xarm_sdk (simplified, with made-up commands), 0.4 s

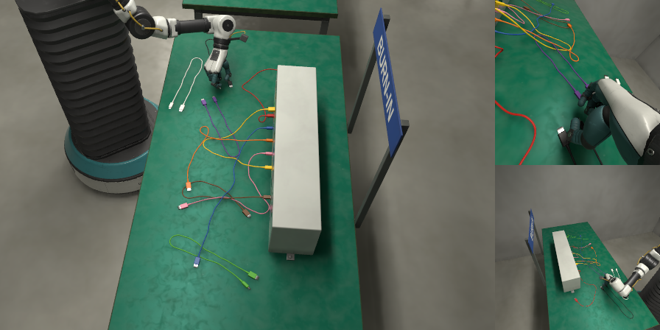R 363 -490 33, 12 -27 -96, -91 -42 1, 13, tips 17 27 106, 17 67 108, 6 43 74, -10 40 66, -21 39 59. Base. Camera -250 -1639 1344, 31 48 -82, 86 -51 3
arm.set_servo_cartesian([363.0, -490.2, 32.7, 179.6, -17.1, -65.3])
arm.set_gripper_position(116)
arm.move_thumb(17.3, 27.0, 106.2)
arm.move_index(17.4, 67.1, 107.7)
arm.move_middle(6.2, 43.1, 74.2)
arm.move_ring(-9.7, 40.2, 65.9)
arm.move_little(-21.1, 39.1, 59.3)
base.move(0.0, 0.0, 0.0)

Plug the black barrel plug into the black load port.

arm.set_servo_cartesian([364.3, -490.9, 31.8, 179.6, -17.0, -65.4])
arm.set_gripper_position(121)
arm.move_thumb(17.3, 26.9, 106.3)
arm.move_middle(6.1, 43.1, 74.3)
arm.move_ring(-9.9, 41.0, 66.2)
arm.move_little(-20.9, 39.1, 59.3)
base.move(73.3, 84.3, -9.1)
